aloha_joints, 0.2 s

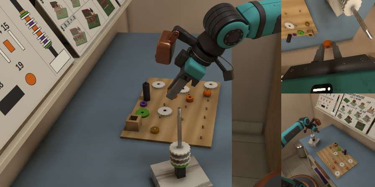R joints -28 -18 109 -17 58 30, 550 199 1070, 57 3 -82, -5 100 0, 26. Camera 423 1002 1564, 22 -83 -52, -97 -22 -7
[-0.490, -0.315, 1.905, -0.294, 1.006, 0.526, 0.24]

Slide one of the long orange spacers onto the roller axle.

[-0.604, -0.289, 1.816, -0.342, 1.100, 0.626, 0.00]
